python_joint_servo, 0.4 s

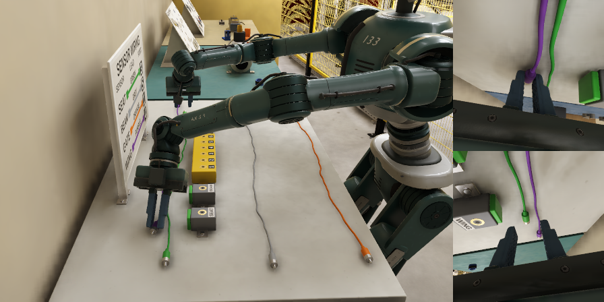R joints 75 27 -75 64 43 -106 -66, 599 -312 69, 8 -56 -82, 99 11 2, 35. L joints 89 13 -124 49 74 -83 -60, 627 297 18, 12 65 -75, -98 19 0, 13. Torso joints 396. Base. Camera 503 1040 568, -4 -89 -45, -100 4 0
right.servo_j([1.304, 0.467, -1.310, 1.111, 0.746, -1.846, -1.145])
right.gripper.move(0.035)
left.servo_j([1.555, 0.232, -2.158, 0.847, 1.300, -1.447, -1.039])
left.gripper.move(0.013)
torso.move(0.396)
base.move(0.000, 0.000, 0.000)

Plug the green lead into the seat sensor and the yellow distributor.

left.servo_j([1.521, 0.246, -2.145, 0.715, 1.288, -1.392, -1.155])
left.gripper.move(0.000)
